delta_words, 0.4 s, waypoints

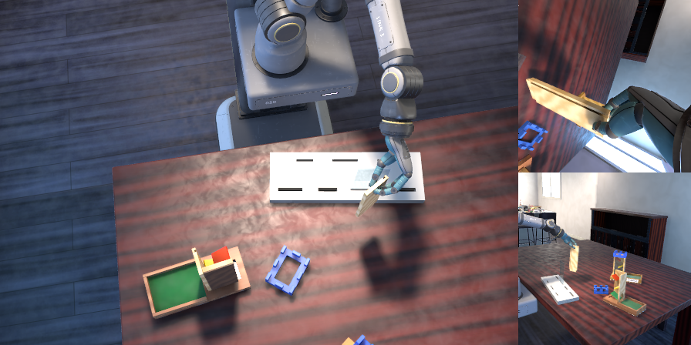R 205 1129 443, -61 64 -47, 67 10 -73, 3, tips 13 30 105, 17 46 105, 3 45 105. Base. Camera 1398, -3 92 39, 100 3 0

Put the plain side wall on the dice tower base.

R left 108 down 11 near 40 tipaway 1 ccw 29 close 3t501514495i500492497m501495497 B500500500
